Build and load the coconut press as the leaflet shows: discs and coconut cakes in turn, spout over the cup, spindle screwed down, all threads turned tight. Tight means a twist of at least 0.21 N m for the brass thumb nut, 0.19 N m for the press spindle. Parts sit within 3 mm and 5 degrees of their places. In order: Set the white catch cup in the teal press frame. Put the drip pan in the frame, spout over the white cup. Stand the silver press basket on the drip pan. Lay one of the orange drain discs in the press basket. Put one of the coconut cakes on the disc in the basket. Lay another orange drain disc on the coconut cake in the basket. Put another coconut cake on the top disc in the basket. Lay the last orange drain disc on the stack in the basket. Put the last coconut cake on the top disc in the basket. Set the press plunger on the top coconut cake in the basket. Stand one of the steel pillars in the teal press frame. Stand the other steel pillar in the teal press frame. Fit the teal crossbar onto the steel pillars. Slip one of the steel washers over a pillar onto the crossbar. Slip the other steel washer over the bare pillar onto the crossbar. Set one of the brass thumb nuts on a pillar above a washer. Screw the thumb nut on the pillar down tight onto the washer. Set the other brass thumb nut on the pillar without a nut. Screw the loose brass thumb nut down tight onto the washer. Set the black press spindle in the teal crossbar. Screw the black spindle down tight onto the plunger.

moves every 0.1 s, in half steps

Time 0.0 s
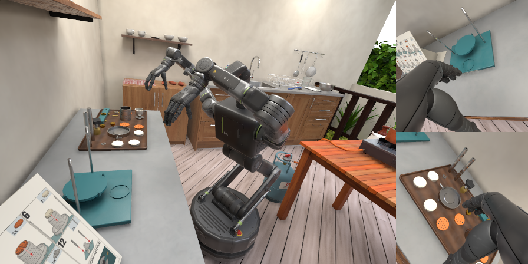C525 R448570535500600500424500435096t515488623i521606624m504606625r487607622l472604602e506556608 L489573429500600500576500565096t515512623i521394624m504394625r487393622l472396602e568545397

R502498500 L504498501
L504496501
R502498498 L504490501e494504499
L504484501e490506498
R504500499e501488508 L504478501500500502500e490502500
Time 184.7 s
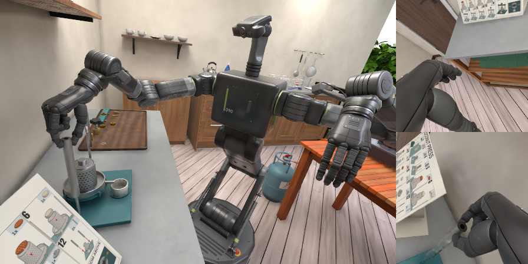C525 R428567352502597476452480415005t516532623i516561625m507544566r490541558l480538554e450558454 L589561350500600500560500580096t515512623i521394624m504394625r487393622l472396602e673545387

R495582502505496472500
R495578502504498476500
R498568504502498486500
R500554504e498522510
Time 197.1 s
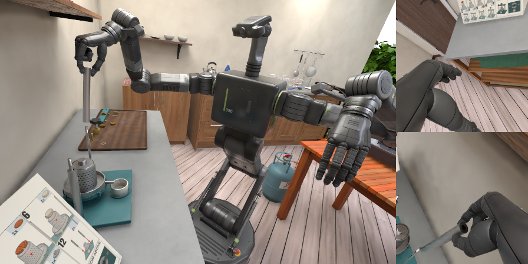C525 R417532406483595475447470421006t515532624i516562625m507544566r491540558l480538554e436552489 L588561350500600500560500580096t515512623i521394624m504394625r487393622l472396602e673545387

R511500483
R506504492
R503506497
R502506501
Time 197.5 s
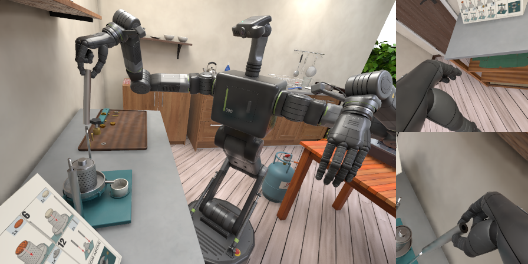C525 R418533404482595475447469421006t515532624i516562625m507544566r491540558l480538554e436553487 L588561350500600500560500580096t515512623i521394624m504394625r487393622l472396602e673545387

hold
hold
hold
R499498502500502500500
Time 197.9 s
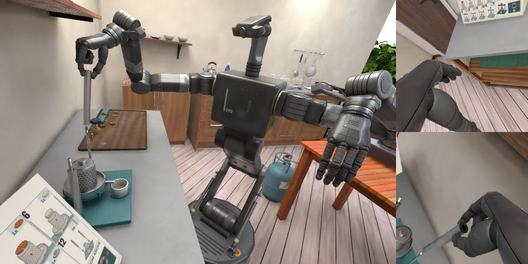C525 R418534404482595475447469421006t515532624i516562625m507544566r491540558l480538554e436553488 L588561350500600500560500580096t515512623i521394624m504394625r487393622l472396602e673545387

hold
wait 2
R500500500
R500502500
R499504502
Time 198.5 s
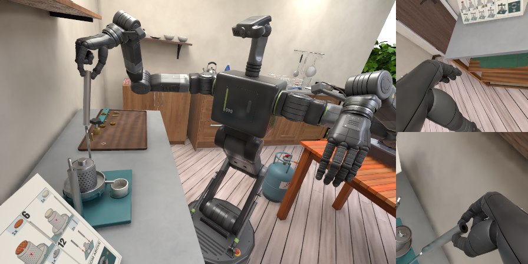C525 R418534404482595475446469422006t515532624i516562625m507544566r491540558l480538554e436553488 L588561350500600500560500580096t515512623i521394624m504394625r487393622l472396602e673545387

hold
R499502502
R499504502
R499506502
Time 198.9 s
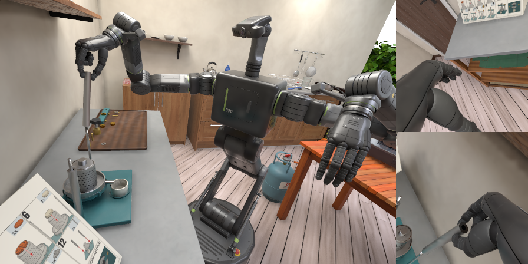C525 R418535404482595475446469422006t515532624i516562625m507544566r491540558l480538554e436554488 L588561350500600500560500580096t515512623i521394624m504394625r487393622l472396602e673545387

R499506502
R499504502
R500504500
hold
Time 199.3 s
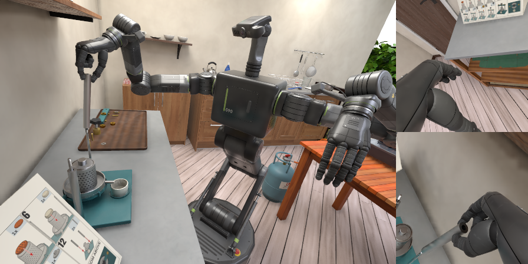C525 R418537404482595475446469422006t515532624i516562625m507544566r491540558l480538554e436555489 L588561350500600500560500580096t515512623i521394624m504394625r487393622l472396602e673545387

hold
hold
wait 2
R500498504
hold
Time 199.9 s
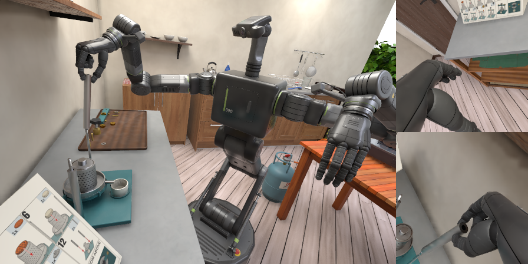C525 R418537404482595475446469422006t515532624i516562625m507544566r491540558l480538554e436555489 L588561350500600500560500580096t515512623i521394624m504394625r487393622l472396602e673545387

hold
hold
R497498497
R492498492
R489500485
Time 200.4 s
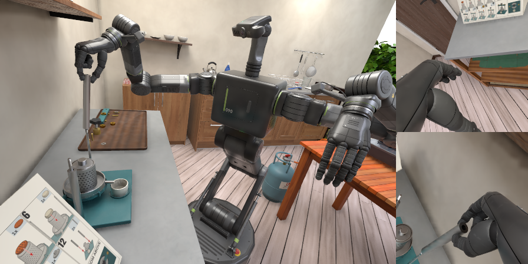C525 R417537403482595475446469422006t515532624i516562625m507544566r491540558l480538554e436555488 L588561350500600500560500580096t515512623i521394624m504394625r487393622l472396602e673545387

R488500482
R486502481
R487502484
R492504488
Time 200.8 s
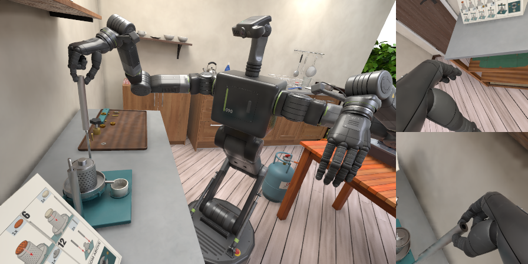C525 R415538399483595475446470422006t516533624i516562625m507544566r491540558l480538554e437555485 L588561350500600500560500580096t515512623i521394624m504394625r487393622l472396602e673545387

R494506493
R495508496
R496510498
R500512500
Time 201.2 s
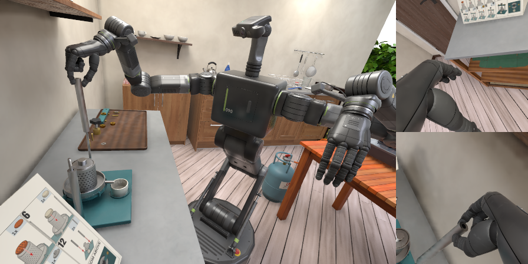C525 R413540398483595475446470421006t516533624i515563625m507544566r491540558l480538554e437556485 L588561350500600500560500580096t515512623i521394624m504394625r487393622l472396602e673545387

R500512500
hold
hold
R499498502
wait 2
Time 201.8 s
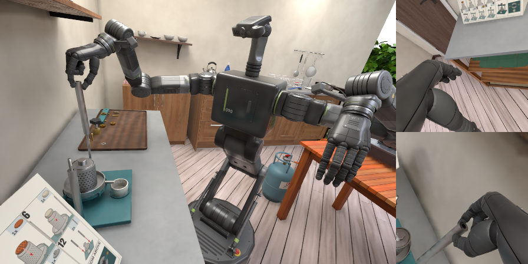C525 R413541397482595475446470422006t516533624i515563625m507544566r491540558l480538554e437557485 L588561350500600500560500580096t515512623i521394624m504394625r487393622l472396602e673545387

R500504504
R503512508
R505524509
R505534509
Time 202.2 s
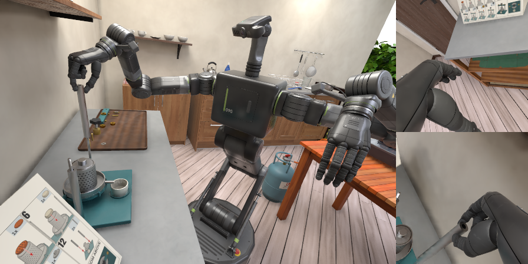C525 R414545399482595475446470422005t516533624i515563625m507544566r491540558l480538554e437559487 L588561350500600500560500580096t515512623i521394624m504394625r487393622l472396602e673545387

R502546505499498497500
R498556504499498493500e501526529
R497568501502496486500
R497576501503496477500
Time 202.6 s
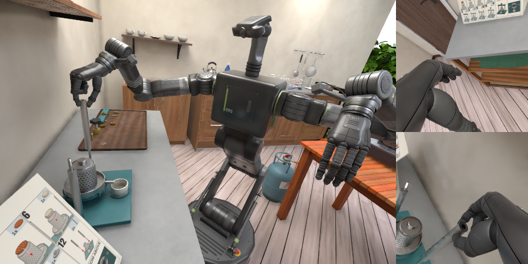C525 R414559399490596476446474420005t516533624i515562625m507544566r491540558l480538554e437565493 L588561350500600500560500580096t515512623i521394624m504394625r487393622l472396602e673545387

R496580500503496473500
R496582500503496473500
R495582502503496473500
R495578502502496475500
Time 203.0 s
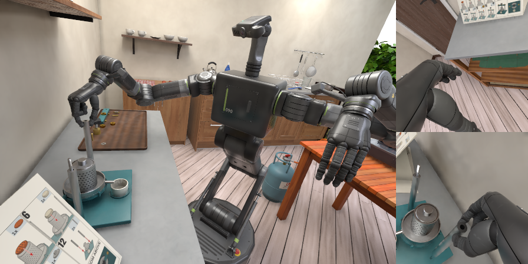C525 R414576399510597478444487418005t515533624i516562625m507544566r491540558l480538554e438572495 L588561350500600500560500580096t515512623i521394624m504394625r487393622l472396602e673545387

R497568501
R500556500500500496500
R502538501
R501520503
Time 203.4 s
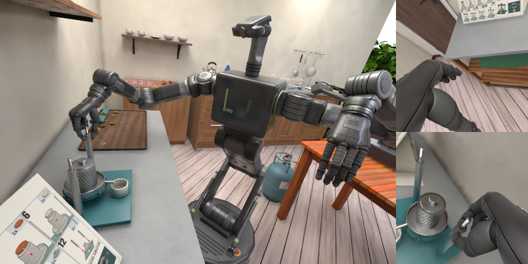C525 R414587399514596478444489418005t515533624i516562625m507544566r491540558l480538554e440577498 L588561350500600500560500580096t515512623i521394624m504394625r487393622l472396602e673545387

R501506503
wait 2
Rt501504499i501496499l500500501
Rt501500500i500499500l500500501
Rt500499500i500501500l501500500
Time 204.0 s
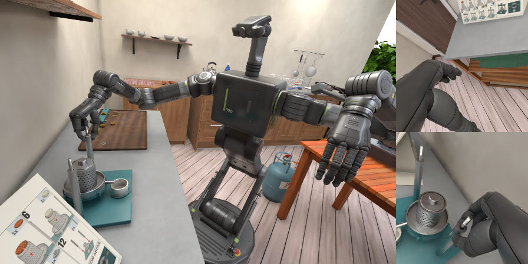C525 R414588399514596478444489418006t515532624i516563625m507544566r491540559l479538554e440577498 L588561350500600500560500580096t515512623i521394624m504394625r487393622l472396602e673545387

R500498500t500498500i500501500l500500499
Rt500498500i500502500
Rt500497500i500503500
Rt500492500i500507500m500500502r500500502l501500502
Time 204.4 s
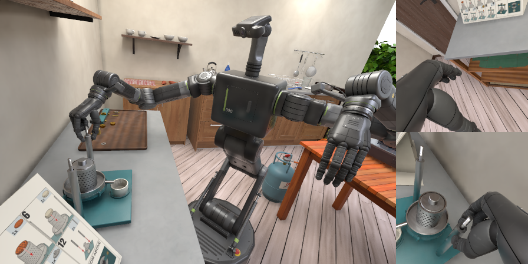C525 R414588399514596478444489418011t515529624i516566625m507544566r491540558l479538554e440577498 L588561350500600500560500580096t515512623i521394624m504394625r487393622l472396602e673545387

Rt500492500m500501504l500500503
Ri500505500m500499505r500501504
Rm500500505r500500504l500500502
R499492502i499501500r500499503l501500502
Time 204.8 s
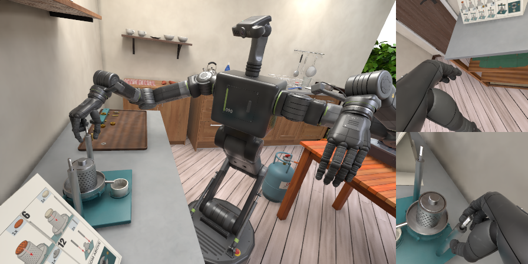C525 R414588399514596478444489418020t515522624i516572625m507543572r491540562l479538557e440577498 L588561350500600500560500580096t515512623i521394624m504394625r487393622l472396602e673545387

R499480502m500500502r500500502
R499464502r499500502
R502448501l500501501
R502442501r500500502
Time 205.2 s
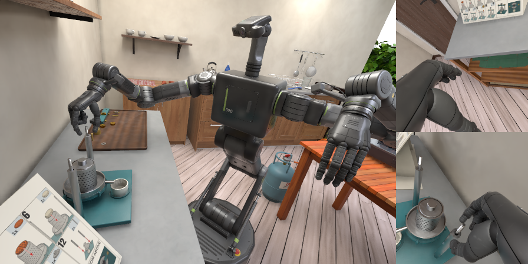C525 R414579399514596478444489418021t515522624i515572625m507543574r490540565l479539559e439575496 L588561350500600500560500580096t515512623i521394624m504394625r487393622l472396602e673545387

R500446500l500501501
R499458502m499500501
R499474502
R500486500
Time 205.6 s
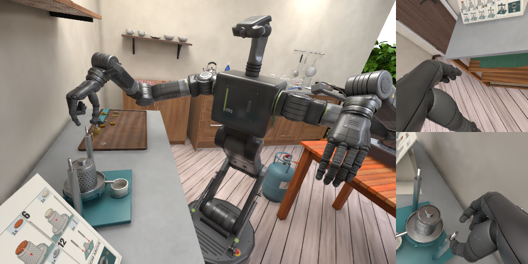C525 R414572399514596478444489418021t515522624i515572625m506543574r490540566l479539559e438571494 L588561350500600500560500580096t515512623i521394624m504394625r487393622l472396602e673545387

hold
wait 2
Rt500498501i500502501
Rt500491502i501510502m500501509
Rt500480502i503520502m499515535
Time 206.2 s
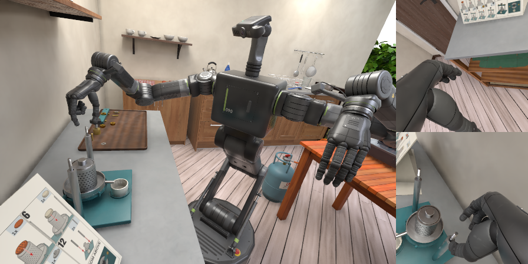C525 R414572399514596478444489418030t515516625i516579627m506543580r490540566l479539559e438570493 L588561350500600500560500580096t515512623i521394624m504394625r487393622l472396602e673545387

Rt500473499i507526499m499537547
Rt500476497i504521497m499557538
Rt500485497i506513497m501543516
Rm502526501
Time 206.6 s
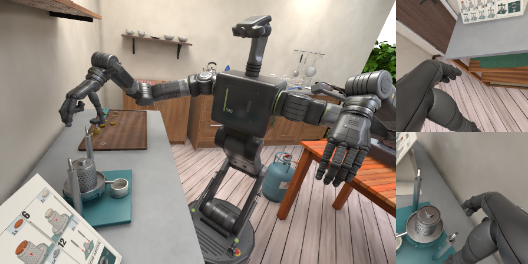C525 R414572399514596478444489418096t515489623i522605625m505597626r490540566l479539559e438570493 L588561350500600500560500580096t515512623i521394624m504394625r487393622l472396602e673545387

Rm502512499
Rm501507500
hold
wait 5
Re495482513
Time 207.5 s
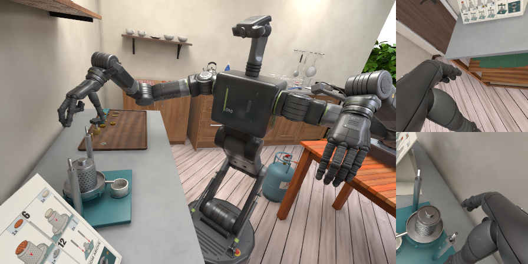C525 R414572399514596478444489418096t515488623i524605624m507606625r490540566l479539559e438570493 L588561350500600500560500580096t515512623i521394624m504394625r487393622l472396602e673545387

Re489464526
Re488456529
Re489458526
Re491460522
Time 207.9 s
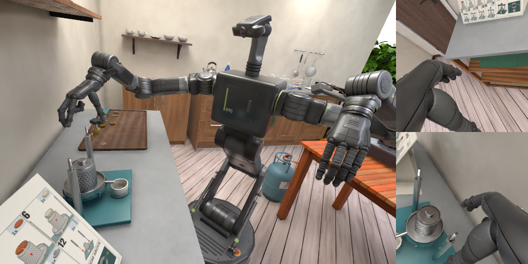C525 R414572399514597478444490418096t515488623i524605624m507606625r490540566l479539559e436563499 L588561350500600500560500580096t515512623i521394624m504394625r487393622l472396602e673545387

Re493460521
Re494460519
Re496462516
Re497468512
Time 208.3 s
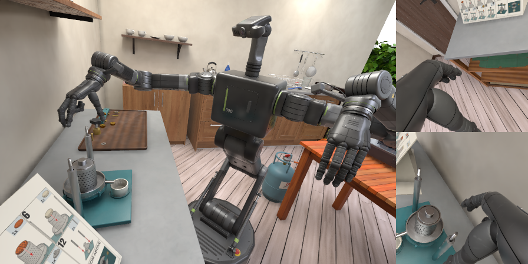C525 R414572399514597478444490418096t515488623i524605624m507606625r490540566l479539559e435554503 L588561350500600500560500580096t515512623i521394624m504394625r487393622l472396602e673545387

hold
hold
hold
hold
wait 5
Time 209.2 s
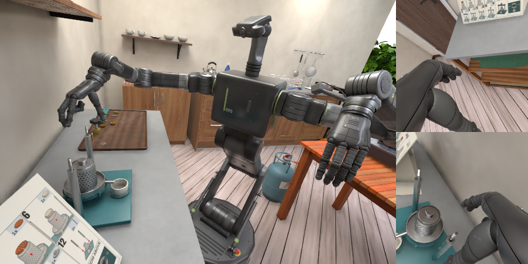C525 R414572399514596478444490418096t515488623i524605624m507606625r490540566l479539559e435552503 L588561350500600500560500580096t515512623i521394624m504394625r487393622l472396602e673545387

R495496517502502501500t500510502i500492501m500495500
R487496536502506501500t500515502i500487501m500489500
R478500562504512502500t500515501i500486501m500488500
R471508583506518502500t500510500i500489500m500488500
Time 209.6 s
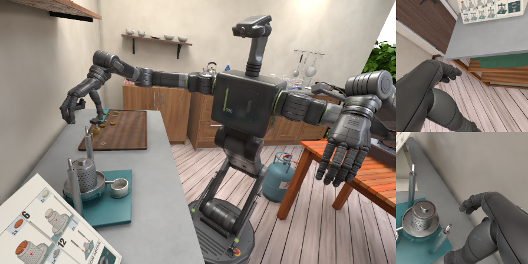C525 R412572406513597479440491420078t515502625i524593626m507597625r490540566l479539559e435552509 L588561350500600500560500580096t515512623i521394624m504394625r487393622l472396602e673545387

R464512600507522503500t500509500i500489500m500488500
R462516606507522503500t500505500i500491500m500488500
R463518604507524503500t500504500i500496500m500495500
R463518604509526504500t500502500i500498500m500495500
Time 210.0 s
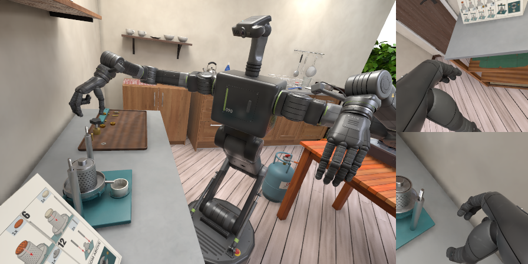C525 R404575427507598482428492431058t515509625i524582626m507583626r490540566l479539559e439551526 L588561351500600500560500580096t515512623i521394624m504394625r487393622l472396602e673545387

R463520602510526502500t500502500i500499500
R463520602510526502500t500503500
R463522604510528502500t500501500i500498500
R463522604511528500500t500509499i499495499m500495499r500501498l500500499
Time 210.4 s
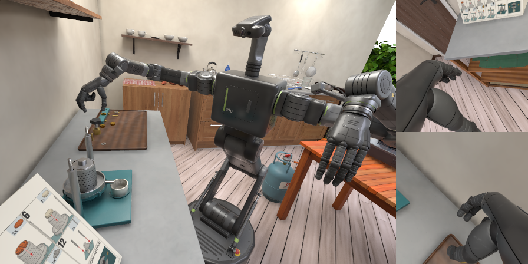C525 R396580449502599488416495446053t515512625i524580626m507580626r490540566l479539559e445548541 L588561351500600500560500580096t515512623i521394624m504394625r487393622l472396602e673545387

R461522603511526500500t500500499i500499500m500499500r499500500l500500501
R462522601511526500500t500500499i500501500m500501500l500500501
R462524601511524500500t500497500i500503500r500500501
R462524601511524500500
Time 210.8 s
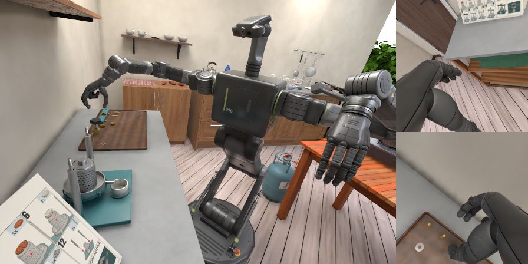C525 R387585472500600495407498463051t515514624i524580625m507580625r490540566l479539560e451545551 L588561351500600500560500580096t515512623i521394624m504394625r487393622l472396602e673545387

R460524600509522499500e525490532
R460524600507520499500e526496531
R461526603504512500500
R462528601
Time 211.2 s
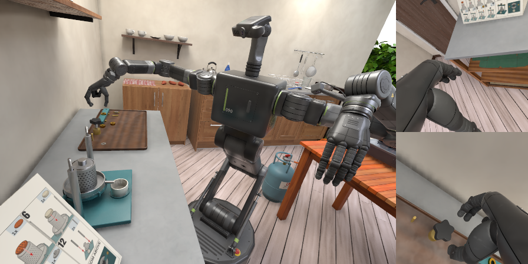C525 R380590491500600499403500475052t515513624i524581625m507580625r490540566l479539560e457543557 L588561351500600500560500580096t515512623i521394624m504394625r487393622l472396602e673545387

R462528601
R462530601
R462532599
R462532599
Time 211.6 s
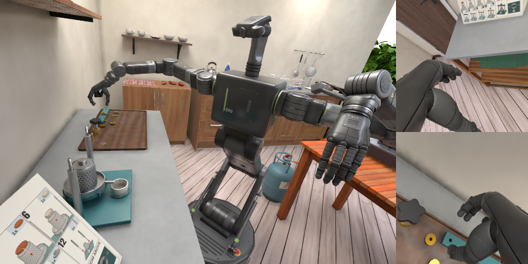C525 R371597516501600500403500476052t515513624i524581625m507580625r490540566l479539560e461541561 L588561351500600500560500580096t515512623i521394624m504394625r487393622l472396602e673545387

R463534597
R463538597
R465544594
R469550584
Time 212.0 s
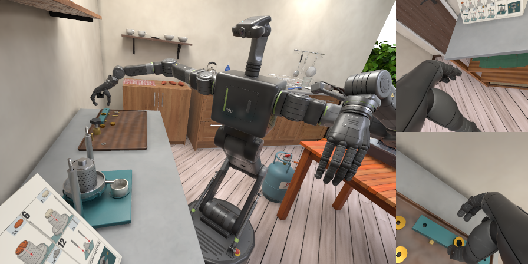C525 R364605534501600499403500476052t515513624i524581625m507580625r490540566l479539560e460542561 L588561351500600500560500580096t515512623i521394624m504394625r487393622l472396602e673545387

R476552562
R484548537
R494536515
R498522504
